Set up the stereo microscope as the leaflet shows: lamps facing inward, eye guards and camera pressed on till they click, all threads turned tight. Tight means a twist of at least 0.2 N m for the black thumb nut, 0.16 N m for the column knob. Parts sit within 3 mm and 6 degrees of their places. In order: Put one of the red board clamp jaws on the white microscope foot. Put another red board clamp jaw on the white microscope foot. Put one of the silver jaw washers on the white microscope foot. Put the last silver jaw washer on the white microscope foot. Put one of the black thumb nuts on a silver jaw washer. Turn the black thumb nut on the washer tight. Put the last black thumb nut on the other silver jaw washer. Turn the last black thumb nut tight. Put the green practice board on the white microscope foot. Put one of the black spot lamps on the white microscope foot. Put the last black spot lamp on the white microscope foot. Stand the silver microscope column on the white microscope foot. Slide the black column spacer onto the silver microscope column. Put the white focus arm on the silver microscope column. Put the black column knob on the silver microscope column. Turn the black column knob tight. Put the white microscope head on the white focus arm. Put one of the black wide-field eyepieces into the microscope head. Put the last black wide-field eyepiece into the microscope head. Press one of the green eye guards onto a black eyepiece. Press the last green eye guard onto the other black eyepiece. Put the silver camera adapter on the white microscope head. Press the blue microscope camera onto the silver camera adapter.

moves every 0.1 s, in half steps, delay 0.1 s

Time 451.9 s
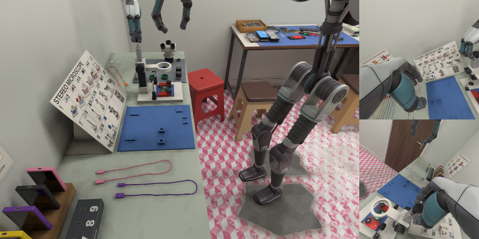C540 R446586504500600500508500400026t521534653i534580655m509580654e525518600 L491555442500600500594500533047t521476653i534408655m509408654e582488355

R500514500501500494500
R498510501
R497510499
R500514500
R500516500
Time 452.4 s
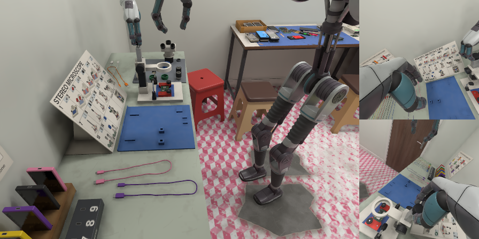C540 R445589504502600501508500400026t521534653i534580655m509580654e524519599 L491555442500600500594500533047t521476653i534408655m509408654e582488355

R500516500
R500510500
hold
hold
R500502500499512503500t501517496i499490497m500493498
R500502500499526506500t501515496m500494498e517486527
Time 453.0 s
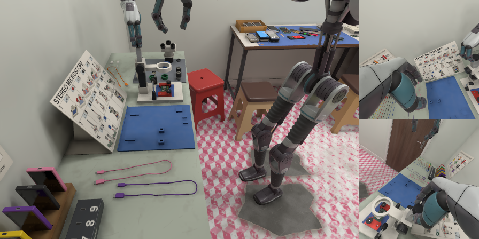C540 R445591504502600500508500400026t521533653i534580655m509580654e524521598 L491555441500600500594500533047t521476653i534408655m509408654e582488355

R500502500500546504500t501514497i499491497
R501502502501562502500i498492497m499494498
R501502502498568501500t502513497i498493498m499495498e528466537
R500502500498564501500
R500502500499558503500
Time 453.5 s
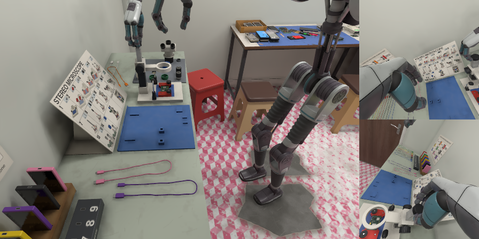C540 R445591504500600500465501406026t520533653i534579655m509580654e529515607 L491555442500600500594500533047t521476653i534408655m509408654e582488355

R500502500499556503500i499493498m500495499
R500502500498556501500e509480506
R502502499500556500500e504508507
R500502500501554502500e500530507
R499502498501558502500t503512497
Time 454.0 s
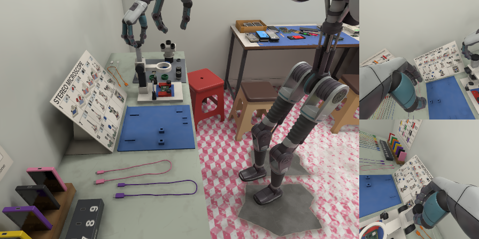C540 R446591504501600500420500440027t520533653i534579655m509580654e532511610 L491555441500600500594500533047t521476653i534408655m509408654e582488355

R500502500501566502500
R499502498501572502500
R499502498501580502500e470494457
R499502498502590499500
R499502498502596499500e453484419
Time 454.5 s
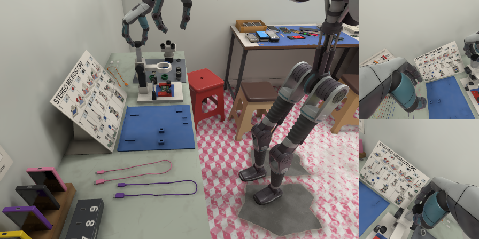C540 R445591504500600499400500493027t521533653i534579655m509580654e528511605 L491555442500600500594500533047t521476653i534408655m509408654e581488355

R499502498503598501500
R502502499504598500500e451492405
R502502499504598500500
R499502498503598498500e457508404
R499502498503598498500
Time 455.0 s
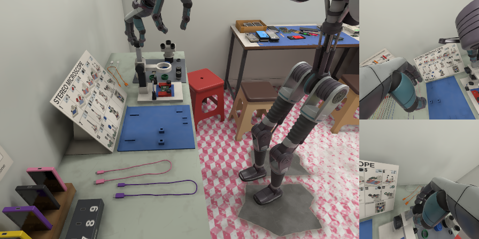C540 R445591504499600498431501573027t521533653i534579655m509580654e517510584 L491555441500600500594500533047t521476653i534408655m509408654e581488355

R502502499503596498500e470502408
R502502499502596496500e476478406
R500502500502598496500e482470409
R502502499502596496500e487476416
R499500498502568499500e492486443
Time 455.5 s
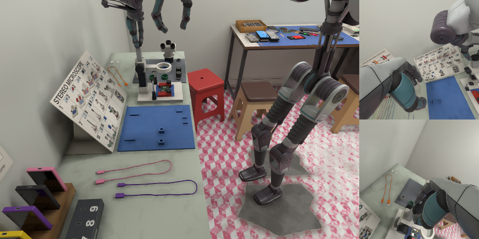C540 R445592504499600499513501599027t521532653i534579655m509580654e510508562 L491555442500600500594500533047t521476653i534408655m509408654e581488355

R499500498502532499500
R501502502501508497500t504513498
hold
hold
R501500497500506500500t503511498i499494499
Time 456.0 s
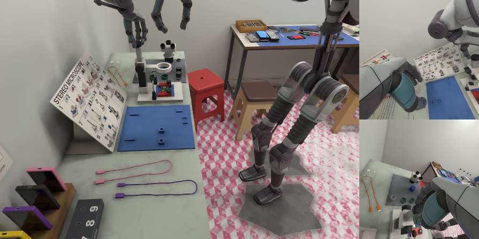C540 R445591504499600500543500590027t521532653i534579655m509580654e509506555 L491555442500600500594500533047t521476653i534408655m509408654e582488355

R499498498500512500500t501505499i499497499m500498499
Rt499500500i500499500m500500499
R500500500499500498500t499499500i500500499m500501500
R500498500500486500500t500499500
R500500500500466500500t500499500i500501500m500501500
